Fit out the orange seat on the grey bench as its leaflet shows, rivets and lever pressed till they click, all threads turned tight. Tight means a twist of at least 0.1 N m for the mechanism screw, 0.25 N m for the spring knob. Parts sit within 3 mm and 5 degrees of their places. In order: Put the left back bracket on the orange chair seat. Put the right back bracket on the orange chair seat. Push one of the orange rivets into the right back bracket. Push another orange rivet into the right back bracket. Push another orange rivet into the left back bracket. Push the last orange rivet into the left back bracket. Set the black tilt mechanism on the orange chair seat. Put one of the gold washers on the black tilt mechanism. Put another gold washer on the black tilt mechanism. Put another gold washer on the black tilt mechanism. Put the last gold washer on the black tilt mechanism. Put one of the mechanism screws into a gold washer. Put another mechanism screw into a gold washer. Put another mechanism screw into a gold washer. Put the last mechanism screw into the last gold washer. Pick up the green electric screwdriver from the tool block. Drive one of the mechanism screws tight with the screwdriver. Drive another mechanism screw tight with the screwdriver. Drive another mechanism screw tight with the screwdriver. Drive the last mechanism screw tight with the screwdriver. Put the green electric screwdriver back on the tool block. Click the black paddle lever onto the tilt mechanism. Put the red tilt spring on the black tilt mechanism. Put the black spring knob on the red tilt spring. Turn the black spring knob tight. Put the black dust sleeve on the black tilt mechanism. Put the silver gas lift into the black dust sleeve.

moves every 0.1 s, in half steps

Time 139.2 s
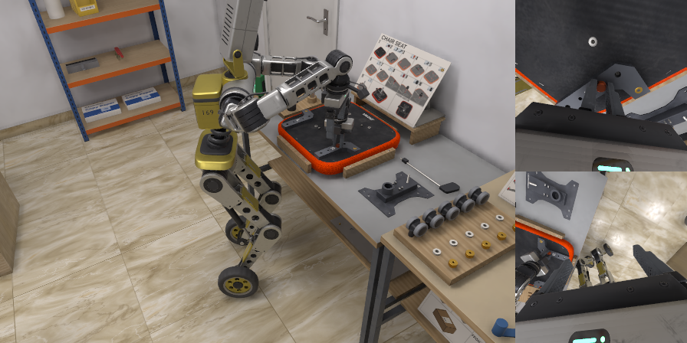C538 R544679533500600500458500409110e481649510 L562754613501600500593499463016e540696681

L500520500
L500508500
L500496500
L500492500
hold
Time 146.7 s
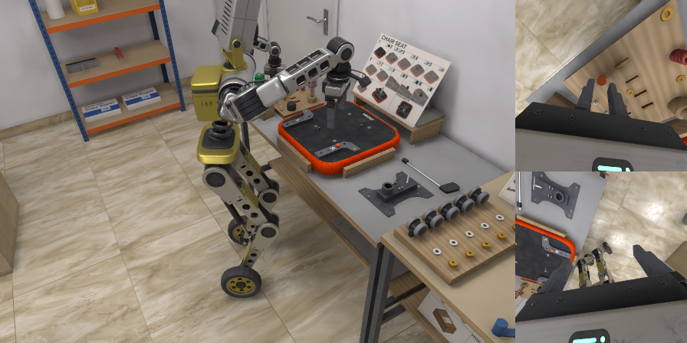C538 R545669533500600500458500409110e481639510 L503762766500600500593500463025e441671753

L502532499
L498520499
hold
L500500500
hold
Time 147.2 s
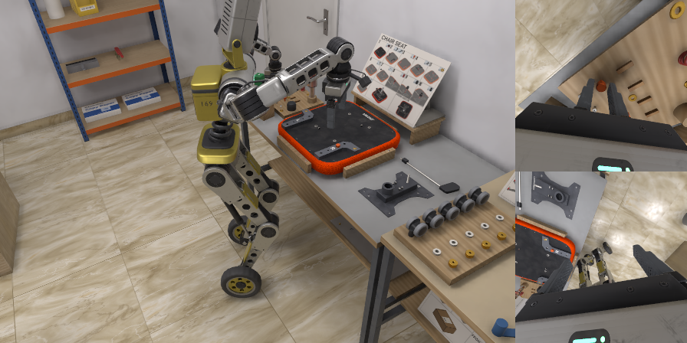C538 R545669533500600500458500409110e481639510 L503766766500600500593500463025e444671754

L500500500500500500475
L500500500
Le496504499
hold
hold
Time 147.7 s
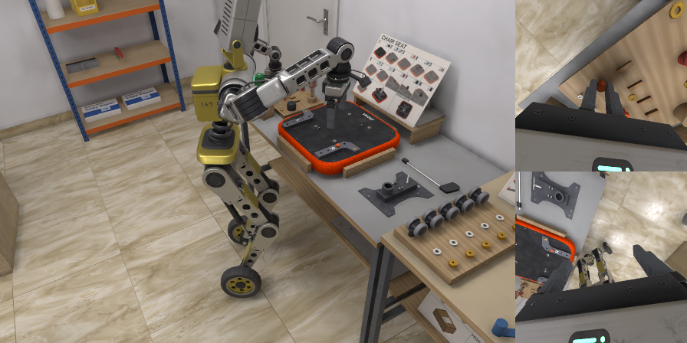C538 R545669533500600500458500409110e481640511 L503766766500600500593500463016e443672753

hold
hold
L501478498
L502454492
L509438469
L517434442e481494492
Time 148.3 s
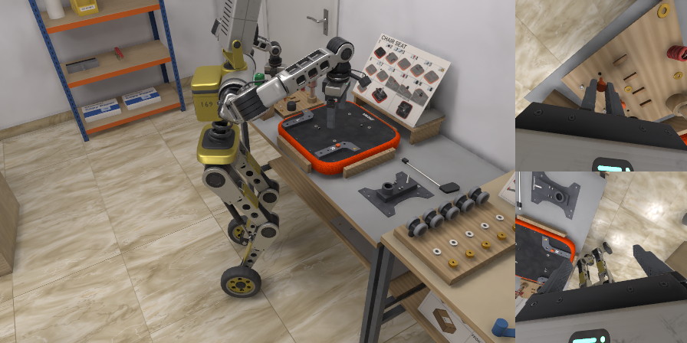C538 R545669533500600500458500409110e481640511 L504758763501600500593500463016e440670752

L521434427e485500496
L525436422
L526440420
L524442417
L525444416
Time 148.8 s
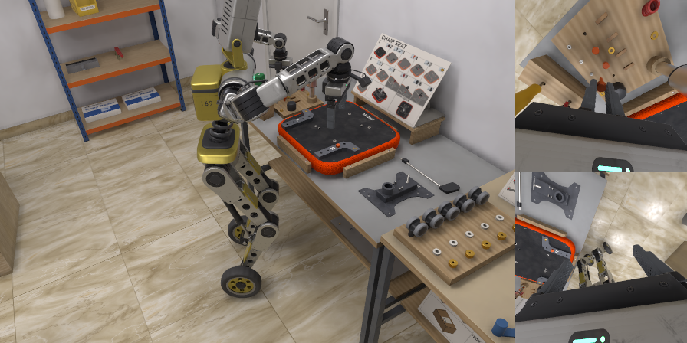C538 R545669533500600500458500409110e481639510 L510740741500600501593500463016e440670752

L525450414
L527466408e560520517
L531482403
L531492401
L529498400
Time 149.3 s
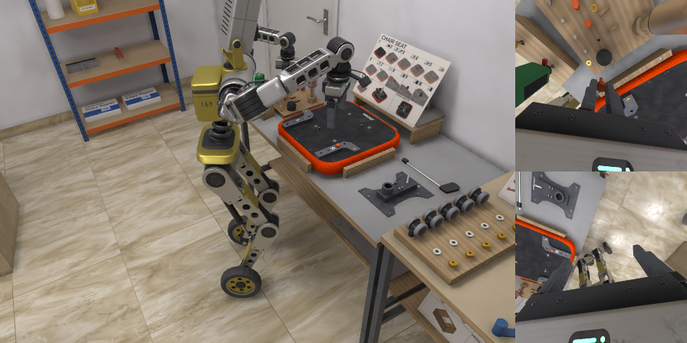C538 R545669533500600500458500409110e481640511 L518732716500600501593500463016e459674757

L529500400
L532500399
L532500399
L529500400e628522460
L529500400e623514449
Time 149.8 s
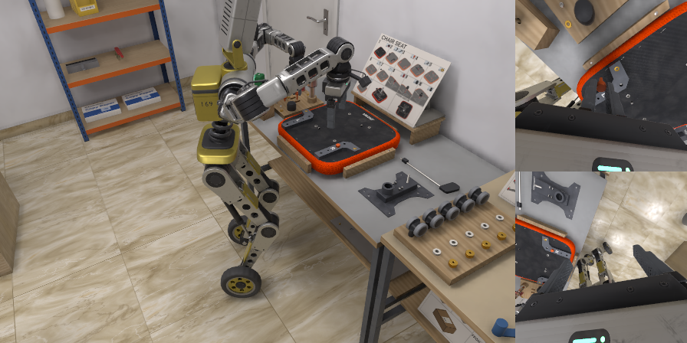C538 R545669533500600500458500409110e481639511 L526732688500600500593500463016e493681752

L532500399
L530500398
L529500400
L529500400
L530500398
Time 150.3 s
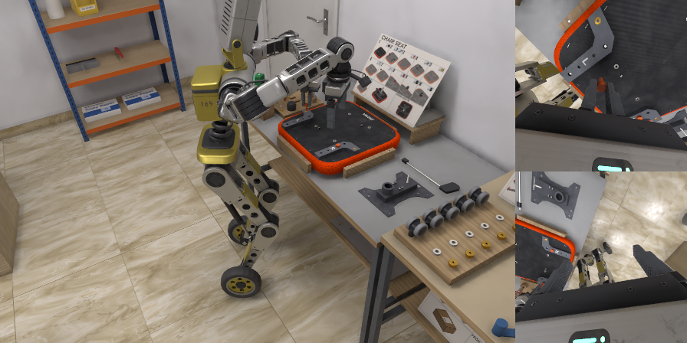C538 R545669533500600500458500409110e481639511 L534732660500600500593500463016e523685731

L530502398e565500406
L529506400
L529512400
L531518403
L531524403
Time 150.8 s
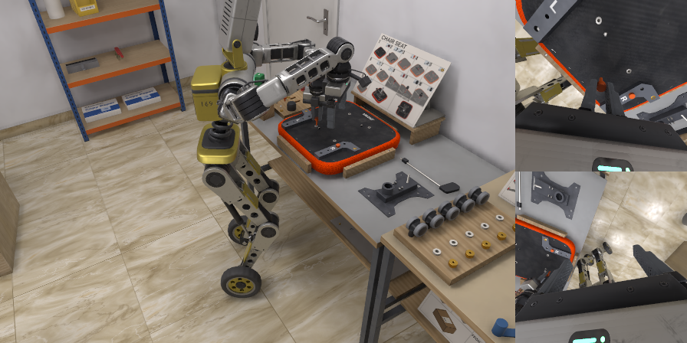C538 R545669533500600500458500409110e481639511 L543734632500600500593500463016e537686704

L528528404
L530528405
L528528410
L521532435
L513532462
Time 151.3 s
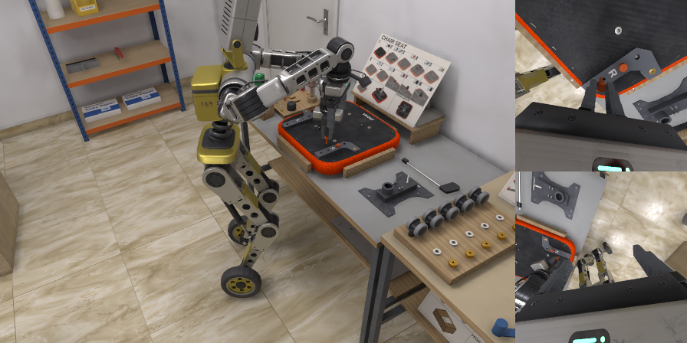C538 R545669533500600500458500409110e481639511 L550742609500600501593501463016e540690680

L506520485
hold
hold
hold
hold
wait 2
